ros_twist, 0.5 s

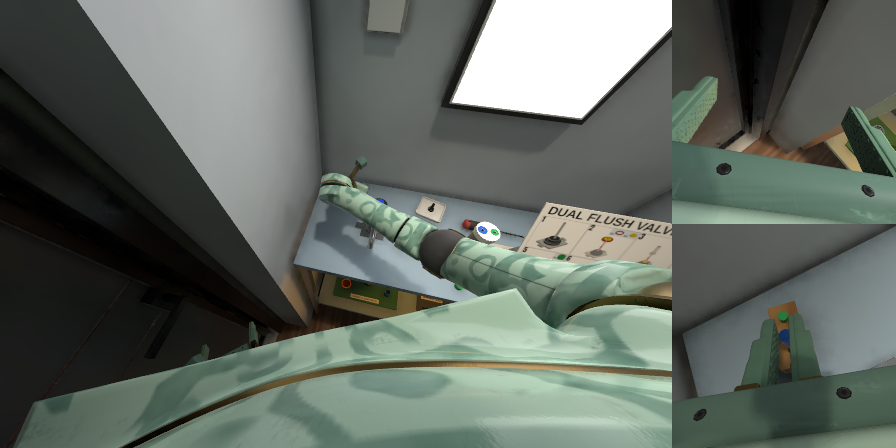R 583 -197 105, 58 -50 -64, -66 -75 -1, 11. L 211 242 24, 76 20 -61, 25 -97 0, 110. Base. Camera 92 -15 671, 53 -11 -84, -21 -98 0

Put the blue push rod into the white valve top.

right_twist: {linear: {x: -0.122, y: -0.130, z: 0.129}, angular: {x: 0.00, y: 0.00, z: -0.36}}
right_gripper: {position: 0.008}
left_twist: {linear: {x: 0.000, y: 0.000, z: 0.000}, angular: {x: 0.00, y: 0.00, z: 0.00}}
left_gripper: {position: 0.110}
cmd_vel: {linear: {x: 0.000, y: 0.000}, angular: {z: 0.000}}
